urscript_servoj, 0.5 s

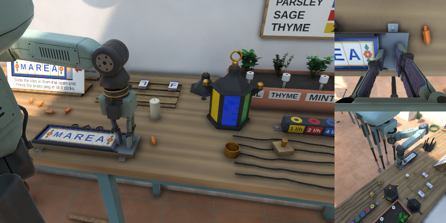R joints -46 106 79 141 71 85 -92, 491 -137 36, 0 0 -100, -6 -100 0, 22. Torso joints 619. Base. Camera -25 -342 482, 82 12 -55, 13 -99 -3
servoj([-0.8065, 1.8491, 1.3707, 2.4536, 1.2463, 1.4799, -1.5976])
rq_move(208)
set_torso([0.619])
set_base([0.000, 0.000, 0.0000])

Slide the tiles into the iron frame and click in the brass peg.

servoj([-0.8270, 1.8494, 1.3585, 2.4563, 1.2360, 1.4890, -1.5818])
